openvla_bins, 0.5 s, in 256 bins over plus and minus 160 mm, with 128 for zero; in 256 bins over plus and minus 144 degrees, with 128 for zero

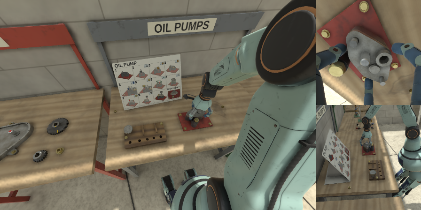R 233 49 679, 0 60 80, 76 -52 39, 88, tips 0 -51 147, 46 27 147, -44 26 147. Base. Camera 633, 0 -61 -79

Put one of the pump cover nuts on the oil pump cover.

128 117 114 128 128 128 137 128 136 128 120 123 128 134 124 128 128 128 128
